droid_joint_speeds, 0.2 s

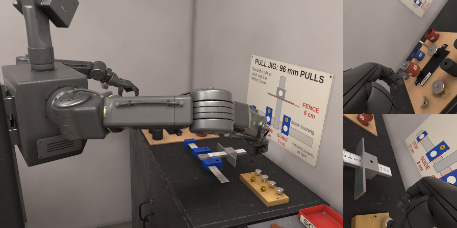R joints 103 50 -126 80 105 -23 -9, 643 -285 82, 13 -2 -99, 85 51 10, 13, tips 13 21 104, 14 56 104, 5 37 62, -8 34 54, -18 33 49. L joints 100 90 -104 118 61 -37 18, 513 380 161, 32 12 -94, -90 36 -26, 53, tips 12 -6 104, 20 -72 105, 5 -72 106, -8 -34 56, -18 -33 50. Torso joints 769. Base. Camera -132 -867 561, 55 77 -33, 81 -58 2

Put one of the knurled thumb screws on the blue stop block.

[-0.66, -0.39, 0.75, -1.24, 0.95, -0.98, -1.64, 0.75, -0.005, -0.083, 0.020, -0.015, 0.089, 0.025, 0.004, 0.000, 0.012, 0.000, 0.000, 0.014, -0.005, 0.000, 0.015, 0.00, 0.00, 0.00, -0.01, 0.01, 0.01, -0.01, 0.34, 0.000, 0.000, 0.000, 0.000, 0.000, 0.000, 0.000, 0.000, 0.000, 0.000, 0.000, 0.000, 0.000, 0.000, 0.000, 0.000, 0.000, 0.000, 0.00]
